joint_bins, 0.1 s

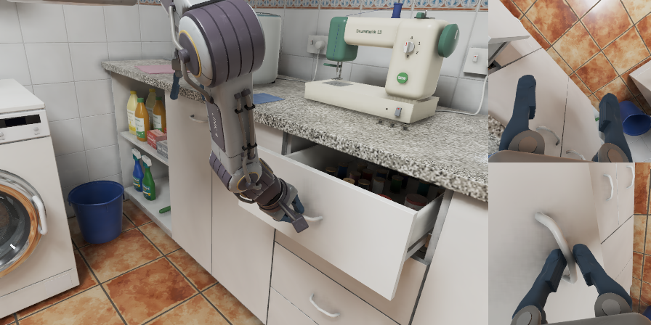R joints -1 57 110 79 -31 12 160, 297 -368 73, 73 0 -68, -68 0 -73, 9. L joints 106 -7 53 108 41 -4 56, 261 -15 266, -5 -11 -99, -57 82 -6, 72. Torso joints 617. Base. Camera -209 -763 455, 61 68 -39, 76 -65 4

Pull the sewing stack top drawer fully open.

118 130 123 131 115 126 126 1 128 128 128 128 128 128 128 255 128 128 128 128
